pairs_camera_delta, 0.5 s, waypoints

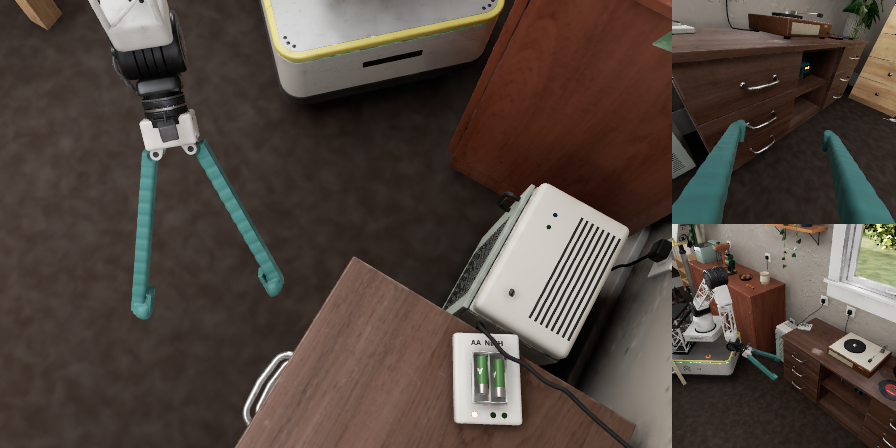R -211 122 1067, 14 93 33, -98 17 -6, 190. Camera 1486, 1 -27 -96

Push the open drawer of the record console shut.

done
